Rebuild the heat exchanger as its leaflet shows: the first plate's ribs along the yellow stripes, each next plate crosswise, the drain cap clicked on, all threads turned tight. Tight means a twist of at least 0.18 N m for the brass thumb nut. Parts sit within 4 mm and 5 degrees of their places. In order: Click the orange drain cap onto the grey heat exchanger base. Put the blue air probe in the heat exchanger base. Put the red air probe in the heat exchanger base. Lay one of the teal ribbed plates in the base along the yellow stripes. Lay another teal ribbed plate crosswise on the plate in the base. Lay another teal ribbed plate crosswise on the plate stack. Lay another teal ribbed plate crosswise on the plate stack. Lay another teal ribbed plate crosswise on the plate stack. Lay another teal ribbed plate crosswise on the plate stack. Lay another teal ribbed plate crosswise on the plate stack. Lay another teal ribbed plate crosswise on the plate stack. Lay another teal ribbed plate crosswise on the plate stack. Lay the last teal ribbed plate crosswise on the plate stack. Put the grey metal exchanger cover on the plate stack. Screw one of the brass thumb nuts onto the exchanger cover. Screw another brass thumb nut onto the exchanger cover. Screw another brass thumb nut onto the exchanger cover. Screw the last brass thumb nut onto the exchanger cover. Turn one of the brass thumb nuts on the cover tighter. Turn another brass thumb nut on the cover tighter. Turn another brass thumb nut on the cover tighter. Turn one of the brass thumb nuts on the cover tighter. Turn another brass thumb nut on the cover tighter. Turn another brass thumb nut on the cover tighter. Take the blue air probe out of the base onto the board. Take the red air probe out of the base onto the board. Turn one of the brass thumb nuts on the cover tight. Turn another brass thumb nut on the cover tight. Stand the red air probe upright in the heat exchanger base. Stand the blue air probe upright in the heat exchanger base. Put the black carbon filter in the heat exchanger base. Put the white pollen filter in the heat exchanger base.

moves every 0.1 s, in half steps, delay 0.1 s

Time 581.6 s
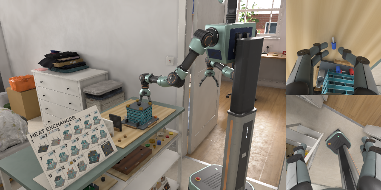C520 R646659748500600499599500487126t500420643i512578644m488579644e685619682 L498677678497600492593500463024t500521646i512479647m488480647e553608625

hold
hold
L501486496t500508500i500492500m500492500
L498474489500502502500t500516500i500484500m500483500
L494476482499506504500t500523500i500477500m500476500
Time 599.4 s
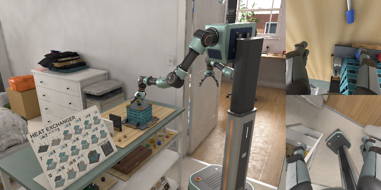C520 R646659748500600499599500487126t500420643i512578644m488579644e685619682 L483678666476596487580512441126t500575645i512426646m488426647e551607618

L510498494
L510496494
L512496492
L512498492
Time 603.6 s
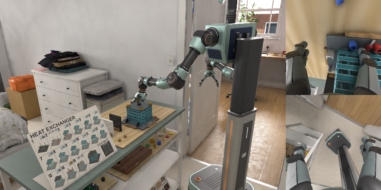C520 R646659748500600499599500487126t500420643i512578644m488579644e685619682 L484677657476596488580512441126t500575645i512426646m488426647e551605607

hold
L503498503
L507498506
L512500511
L515500514
L517502514
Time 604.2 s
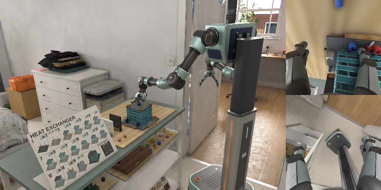C520 R646659748500600499599500487126t500420643i512578644m488579644e685619682 L485677658476596488580512441126t500575645i512426647m488426647e551605607

L517502514
L518502512
L517500508
L514500503
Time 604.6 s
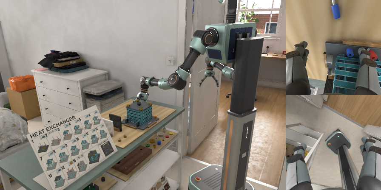C520 R646659748500600499599500487126t500420643i512578644m488579644e685619682 L488678661476596488580512441126t500575645i512426646m488426647e553607609

L512500501
L511498498
L509498496
L509498496
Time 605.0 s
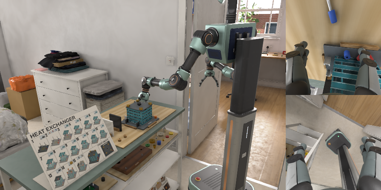C520 R646659748500600499599500487126t500420643i512578644m488579644e685619682 L490678662476596488580512441126t500575645i512426646m488426647e555608609

hold
L506498499
L504496499
hold
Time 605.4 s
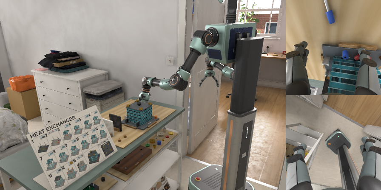C520 R646659748500600499599500487126t500420643i512578644m488579644e685619682 L491678661476596488580512441126t500575645i512426647m488426647e555608608

hold
L502498498
hold
hold
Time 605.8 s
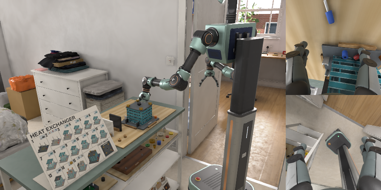C520 R646659748500600499599500487126t500420643i512578644m488579644e685619682 L491678661476596488580512441126t500575645i512426646m488426647e555608608

L500494500
L500488502
L498480500
L497476493498502500500
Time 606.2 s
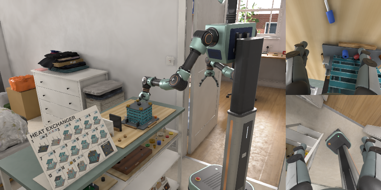C520 R646659748500600499599500487126t500420643i512578644m488579644e685619682 L491677661476596488580512441126t500575645i512426647m488426647e555608608

L496478483
L495482476500500500500
L494490472
L494496472
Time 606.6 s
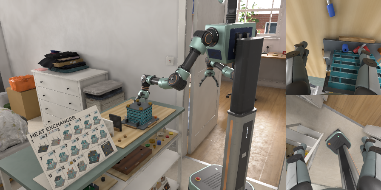C520 R646659748500600499599500487126t500420643i512578644m488579644e685619682 L490673658476596487580512441126t500575645i512426646m488426647e553605604

L497500477
L500504484
L500504492
hold
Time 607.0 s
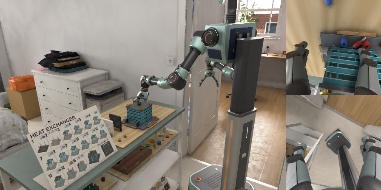C520 R646659748500600499599500487126t500420643i512578644m488579644e685619682 L488674654477596487580512441126t500576645i512426647m488426647e551603600

hold
hold
L502502498
L500506498
L500506498
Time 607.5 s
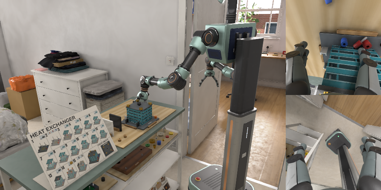C520 R646659748500600499599500487126t500420643i512578644m488579644e685619682 L488675653477596487580512441126t500575645i512426646m488426647e551603600

L502504498
L502502500
L502500502
L499500504
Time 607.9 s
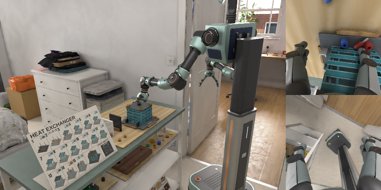C520 R646659748500600499599500487126t500420643i512578644m488579644e685619682 L488676653477596487580511441126t500575645i512426647m488426647e552604601

L499500504
L501500506t500499500
L501500506
L499500506
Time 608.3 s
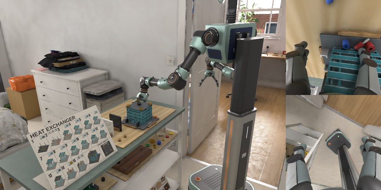C520 R646659748500600499599500487126t500420643i512578644m488579644e685619682 L487676654477596487580511441126t500576645i512426647m488426647e552604602

L499500506
L499500506
L499500504
L499500504t500498501
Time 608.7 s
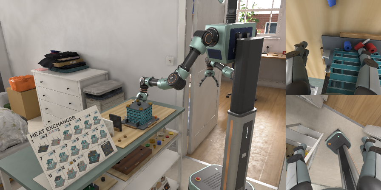C520 R646659748500600499599500487126t500420643i512578644m488579644e685619682 L487677656477596487580511441126t500576645i512426647m488426647e552605604

L499500504
L499500504
L499498504t500500501
L501496504t500501500
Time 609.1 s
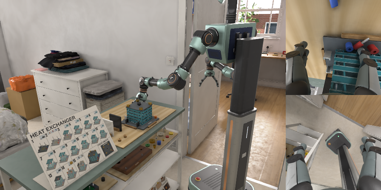C520 R646659748500600499599500487126t500420643i512578644m488579644e685619682 L486677657477596487580511441126t500574646i512426647m488426647e552605606

L502496502
hold
hold
L504500499
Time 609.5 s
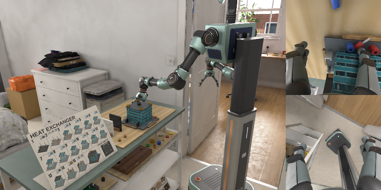C520 R646659748500600499599500487126t500420643i512578644m488579644e685619682 L486677657476596487580512441126t500575646i512426647m488426647e552605607

L509502498
L513502497
L513502499
L510500502
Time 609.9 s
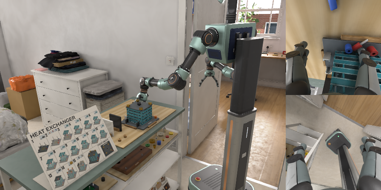C520 R646659748500600499599500487126t500420643i512578644m488579644e685619682 L487678657476596487580512441126t500575646i512426647m488426647e552606606

L507498506
L505498507
L505498507
L505498507
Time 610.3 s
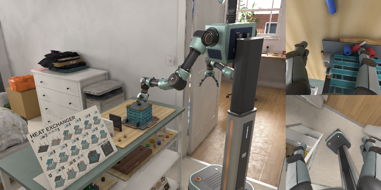C520 R646659748500600499599500487126t500420643i512578644m488579644e685619682 L488678658476596487580512441126t500575646i512426647m488426647e553606607

L503496505
L503496505
L503498507
L503498507
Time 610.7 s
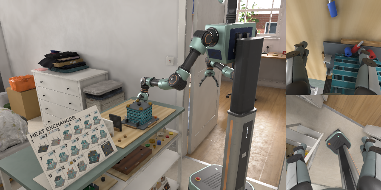C520 R646659748500600499599500487126t500420643i512578644m488579644e685619682 L488678660476596487580512441126t500575646i512426647m488426647e554607608

L501496506
L501496504
L501498504
L501498504
